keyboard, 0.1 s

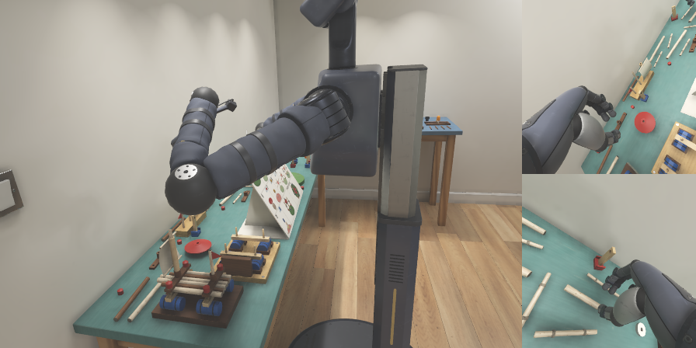R -120 556 1683, 0 100 0, -93 0 37, 25, tips 15 27 125, 24 67 125, 7 67 125, -10 40 66, -21 39 60. L -213 306 971, 0 100 0, 71 0 -70, 22, tips 16 -28 125, 24 -64 125, 6 -65 125, -10 -40 66, -22 -39 60. Base. Camera 620, -2 33 94, 100 7 0

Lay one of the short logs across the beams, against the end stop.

R> d1 f8 s1 L> x1
